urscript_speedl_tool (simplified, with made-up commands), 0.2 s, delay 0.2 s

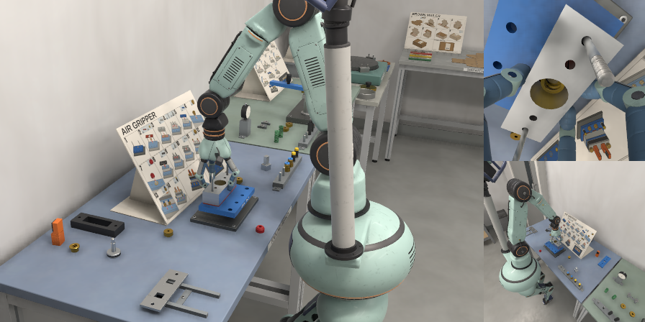R -56 685 1358, 3 100 1, -95 2 32, 44, tips 0 -45 147, 16 15 143, -18 15 143. Base. Camera 768, 1 41 91, 100 -3 0

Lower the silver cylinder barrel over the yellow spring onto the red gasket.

speedl(in_tool([0.000, -0.002, 0.004, 0.00, 0.00, 0.00]), a=5)
rq_move(168)
set_thumb([0.000, -0.125, 0.028])
set_index([0.019, 0.074, 0.016])
set_middle([-0.017, 0.059, 0.011])
set_base([0.000, 0.000, 0.00])
